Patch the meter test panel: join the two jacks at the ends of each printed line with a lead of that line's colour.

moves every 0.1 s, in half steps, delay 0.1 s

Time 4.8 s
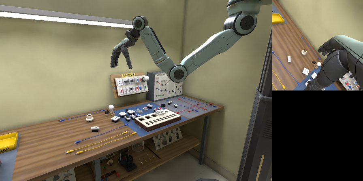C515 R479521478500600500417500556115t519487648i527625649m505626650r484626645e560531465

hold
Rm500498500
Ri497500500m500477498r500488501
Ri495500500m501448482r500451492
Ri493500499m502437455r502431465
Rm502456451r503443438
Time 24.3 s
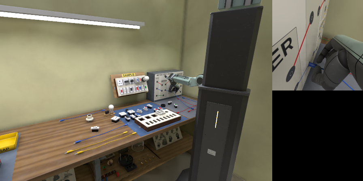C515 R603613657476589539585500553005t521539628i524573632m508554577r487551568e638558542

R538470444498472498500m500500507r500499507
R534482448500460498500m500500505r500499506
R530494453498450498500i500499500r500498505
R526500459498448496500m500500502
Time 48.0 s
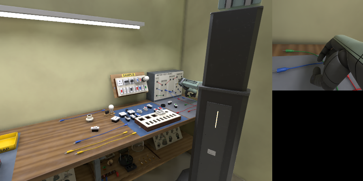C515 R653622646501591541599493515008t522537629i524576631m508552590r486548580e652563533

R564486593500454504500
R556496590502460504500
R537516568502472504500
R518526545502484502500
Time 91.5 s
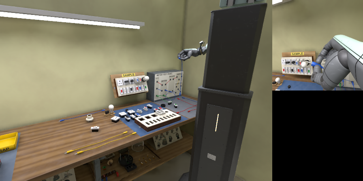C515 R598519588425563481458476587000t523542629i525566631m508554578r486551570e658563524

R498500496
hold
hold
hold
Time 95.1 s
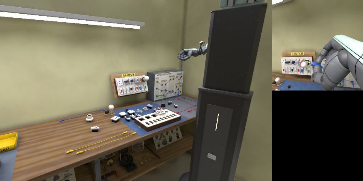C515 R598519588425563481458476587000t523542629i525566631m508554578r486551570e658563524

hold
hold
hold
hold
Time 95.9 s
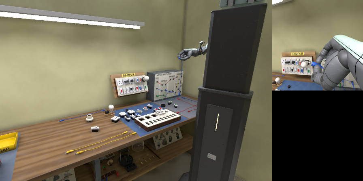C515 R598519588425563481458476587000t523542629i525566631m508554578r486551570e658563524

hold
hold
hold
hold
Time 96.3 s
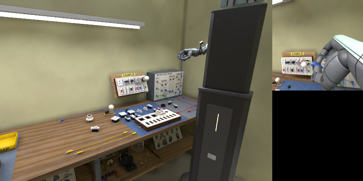C515 R598519588425563481458476587000t523542629i525566631m508554578r486551570e658563524

hold
hold
hold
hold
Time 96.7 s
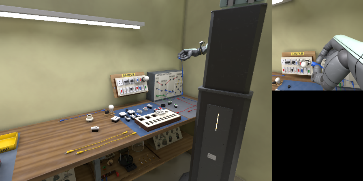C515 R598519588425563481458476587000t523542629i525566631m508554578r486551570e658563524

hold
hold
hold
hold
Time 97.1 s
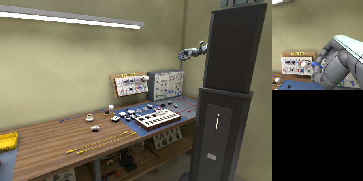C515 R598519588425563481458476587000t523542629i525566631m508554578r486551570e658563524

hold
hold
hold
hold
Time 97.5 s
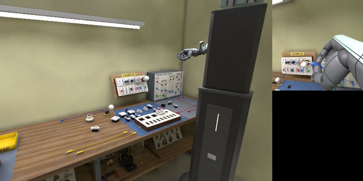C515 R598519588425563481458476587000t523542629i525566631m508554578r486551570e658563524

hold
R504500500500502498500
R526496501496514492500
R544496504493526488500
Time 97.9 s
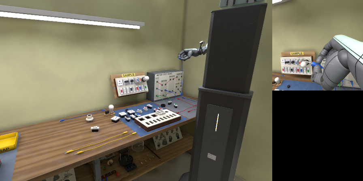C515 R599519588425564482459477588000t523542629i525566631m508554578r486551570e658563524

R539528516497530488500t501504498
R521568529502530490500t501505497i500496498m500500499r500500499
R506592542506530492500t501506497i500495498r500500498
R500604552510530494500i501494497m500500498r500501498
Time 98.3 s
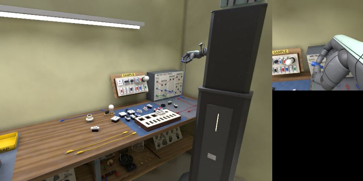C515 R606531595429570500481480596000t523542628i525566631m508554578r486551569e659566512

R505610562510528494500t501507497
R511608566508526494500t501508497i501493497
R515604569502522496500
R519604575496516498500r500500499
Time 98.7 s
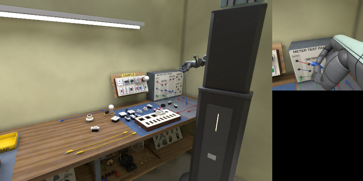C515 R608551607432572515496476597000t523542629i525566631m508554576r486552568e659568500

R525602579490510502500t501508496
R530598583484506505500
R532590591482512505500
R532576593482524503500
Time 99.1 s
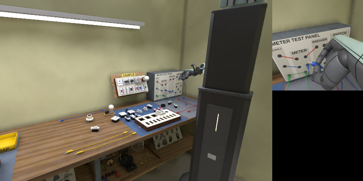C515 R614573625432572512503486599000t523542629i525566631m508554576r486552567e659567505

R525554579486538499500
R515532563490548496500
R500518542494550496500
R483512521496546496500
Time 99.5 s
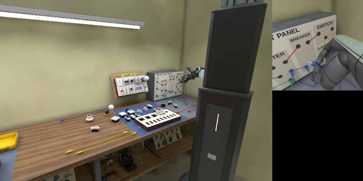C515 R619583641436573523531496595000t523542629i525566631m508554576r486552567e658566515

R474512509498544496500
R464514500496542494500
R451522482494538492500
R441526473494536492500
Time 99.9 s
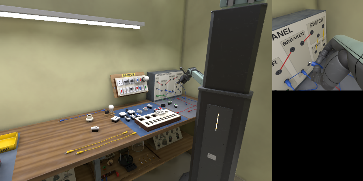C515 R613586643449576539559498581000t523542629i525566631m508554576r486552567e653566514

R434534467490534492500
R420550457483532487500
R412562458479528483500
R415562472479522485500
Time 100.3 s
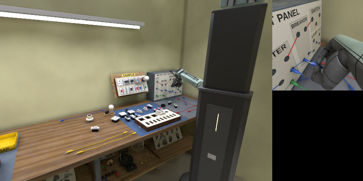C515 R596598634468585542579499561000t523542629i525566631m508554576r486552567e641563519

R423558487479516487500
R434548505482510491500
R449534524488504495500
R471518523
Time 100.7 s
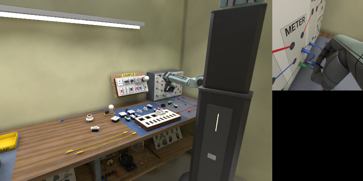C515 R582609635478591534584500554000t523542629i525566631m508554576r486552567e627555530

R490506508
Rt501507496m500500499
R502498498500500500500t500505497i501495497
Rt500503498i501497498m500500501r500500501
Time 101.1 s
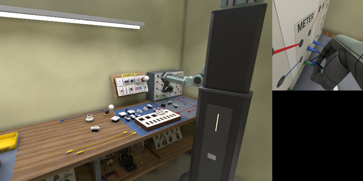C515 R581610636478592534584500554000t523542629i525566631m508554576r486552567e626554532

Rr500499502
Rm500500502
hold
R498500504500502500500
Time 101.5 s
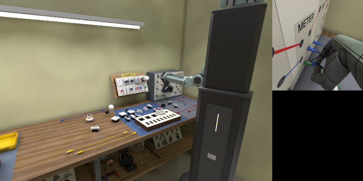C515 R580610636478592534584500554000t523541628i525566631m508554577r486551569e625554532

R492500510498504498500
R487500515498504498500
R487498517
R491500512498502500500
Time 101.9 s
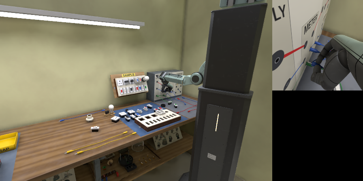C515 R579610638480592533585500552000t523541628i525566631m508554578r486551569e623551535

R494498508
R496498506
R496498506
R496500504
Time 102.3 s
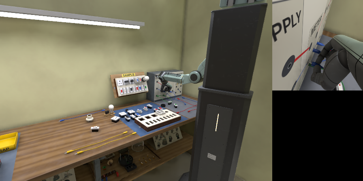C515 R577610641480592533586500551000t523541628i525566631m508554578r486551569e620549538

hold
Ri500496498m500500501r500500501
Rt501505498i500495498m501500500r500501500
R500500502m500500499r500501499
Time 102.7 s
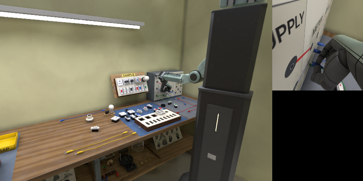C515 R577610641480592533586500551000t523542628i525566631m508554578r486551569e620548538

Rt501504498i501496498r500500499
Rt501505498
R498500502504498502500t502509496i502492495m500500501r500499501
R498498502510498506500t503516492i503486491
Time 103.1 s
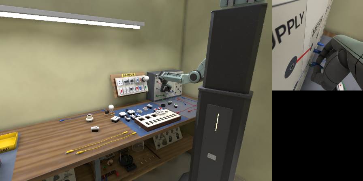C515 R577610641480592533586500552000t523542628i525566631m508554577r486551569e620548538

R498496502510498508500t503522487i504479486
R498496504t504525485i505477484m500500499r500501499
R496496506504500502500
R492494508m500500498
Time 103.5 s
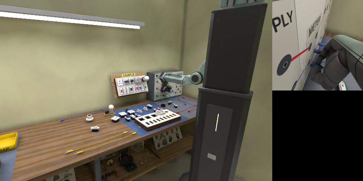C515 R577610641476590537585500553000t523542629i525566631m508554577r486551569e622551536

R491492512r500500499
R491492512
R489492515
R485492517
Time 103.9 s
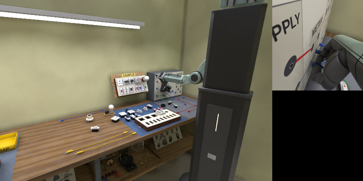C515 R576609642477590538585500553000t522543629i525566632m508554576r486551568e621550537

R485494519
R487496515
R487494515t504523485i506476482
R487494517
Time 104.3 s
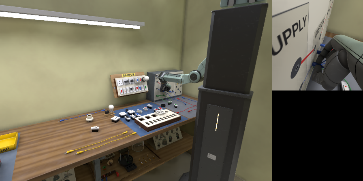C515 R575609643477590538585500552000t522543628i524567632m508554576r486551568e620548538

hold
R489494515
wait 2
R494498508t503512494i503487492
R498500502t500501500i500499500
